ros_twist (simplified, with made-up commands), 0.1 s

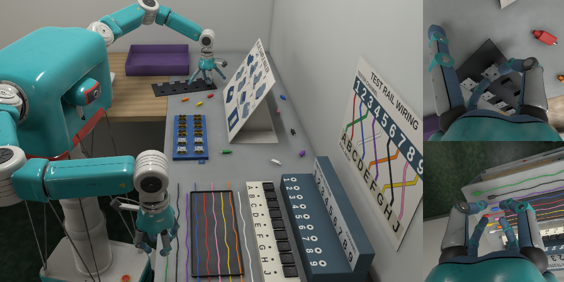R 523 -451 167, -1 0 -100, 68 73 0, 33, tips 0 -23 123, 22 0 123, 0 23 123, -23 0 123. L 381 634 31, 1 -1 -100, 56 -83 1, 24, tips 0 19 110, 89 0 115, 0 -18 111, -89 0 114. Base. Camera 761 -992 870, -17 80 -58, 97 22 2

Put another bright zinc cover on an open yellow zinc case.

right_twist: {linear: {x: 0.000, y: 0.000, z: 0.000}, angular: {x: 0.00, y: 0.00, z: 0.00}}
right_gripper: {position: 0.033}
right_thumb: {thumb_x: 0.000, thumb_y: 0.000, thumb_z: 0.000}
right_index: {index_x: 0.000, index_y: 0.000, index_z: 0.000}
right_middle: {middle_x: 0.000, middle_y: 0.000, middle_z: 0.000}
right_ring: {ring_x: 0.000, ring_y: 0.000, ring_z: 0.000}
left_twist: {linear: {x: 0.003, y: -0.190, z: 0.055}, angular: {x: 0.00, y: 0.00, z: 0.67}}
left_gripper: {position: 0.009}
left_thumb: {thumb_x: 0.000, thumb_y: 0.000, thumb_z: 0.000}
left_index: {index_x: 0.000, index_y: 0.000, index_z: 0.000}
left_middle: {middle_x: 0.000, middle_y: 0.000, middle_z: 0.000}
left_ring: {ring_x: 0.020, ring_y: 0.000, ring_z: 0.012}
cmd_vel: {linear: {x: 0.000, y: 0.000}, angular: {z: 0.00}}
